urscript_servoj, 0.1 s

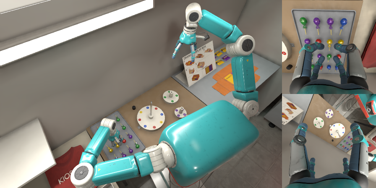R joints 138 42 -88 60 135 -115 -36, 402 -115 618, 0 0 -100, 0 100 0, 126, tips 0 -73 123, 72 0 123, 0 72 123, -72 0 123. L joints 28 90 -39 125 88 -80 9, 314 407 152, -6 -3 -100, -82 57 3, 38, tips 0 26 123, 25 0 123, 0 -26 123, -26 0 123. Torso joints 502. Base. Camera -134 410 1163, 56 -26 -79, -45 -89 -3
servoj([2.4043, 0.7356, -1.5371, 1.0495, 2.3475, -2.0065, -0.6268]) # right
rq_move(0) # right
set_thumb([0.000, -0.073, 0.123]) # right
set_index([0.072, 0.000, 0.123]) # right
set_middle([0.000, 0.072, 0.123]) # right
set_ring([-0.072, 0.000, 0.123]) # right
servoj([0.4851, 1.5702, -0.6736, 2.1898, 1.5286, -1.3954, 0.1509]) # left
rq_move(177) # left
set_thumb([0.000, 0.026, 0.123]) # left
set_index([0.025, 0.000, 0.123]) # left
set_middle([0.000, -0.026, 0.123]) # left
set_ring([-0.026, 0.000, 0.123]) # left
set_torso([0.502])
set_base([0.000, 0.000, 0.0000])

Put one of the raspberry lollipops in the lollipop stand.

servoj([0.5294, 1.3936, -0.7523, 2.1801, 1.3623, -1.4449, 0.1990]) # left
